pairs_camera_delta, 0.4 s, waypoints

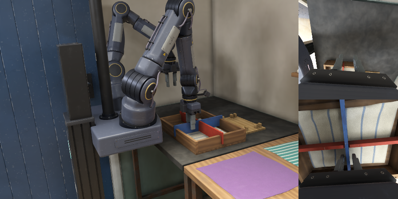R 196 124 1289, 8 96 26, 38 21 -90, 24. L 126 -86 1554, 8 96 26, 92 -17 35, 32. Base. Camera 523, -8 -96 -26

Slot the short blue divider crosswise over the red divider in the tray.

R: position x=+0 y=-6 z=-2 rotation rx=+0.4 ry=-0.3 rz=+0.0 grip=+8 | L: position x=+0 y=+0 z=+0 rotation rx=+0.4 ry=+0.1 rz=+0.3 | base forward=+0 left=+0 turn_left=+0.0
